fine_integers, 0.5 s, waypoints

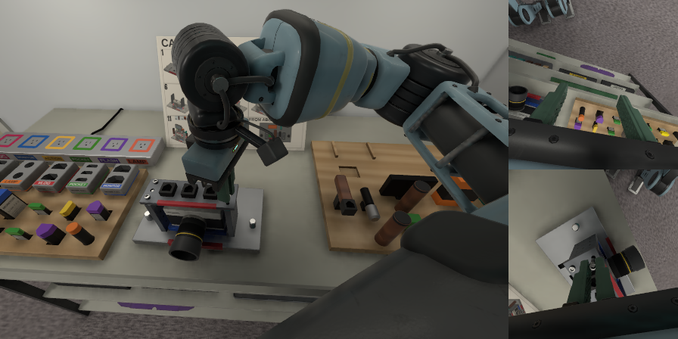R 428 -95 166, -1 1 -100, -68 73 2, 8. L 367 272 270, 0 0 -100, 42 91 0, 70. Base. Head -27 47. Camera 201 -36 465, 61 -31 -73, -45 -89 0
42846,-9480,16598,11539,-29169,-281,823,36750,27172,26966,-6811,-30647,-17,6973,0,0,0,-4650,8123

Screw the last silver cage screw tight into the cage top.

42853,-9503,15659,11570,-29231,-380,50,36746,27151,26976,-6811,-30647,-21,6973,21,14,0,-4658,8124
